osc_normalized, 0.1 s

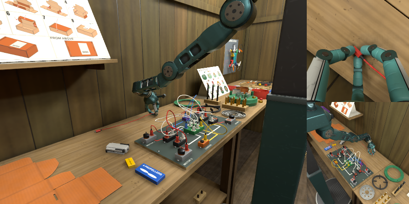R 595 -81 18, 2 -33 -94, -4 94 -33, 13, tips 0 -15 152, 13 7 153, -13 7 153. Base. Camera -173 690 396, 69 -68 -27, -71 -71 -3

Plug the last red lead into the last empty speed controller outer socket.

[0.002, -0.011, 0.001, 0.000, 0.000, 0.000, 1.00, 0.000, 0.045, -0.018, -0.025, -0.014, -0.024, 0.024, -0.013, -0.024, 0.000, 0.000, 0.000]
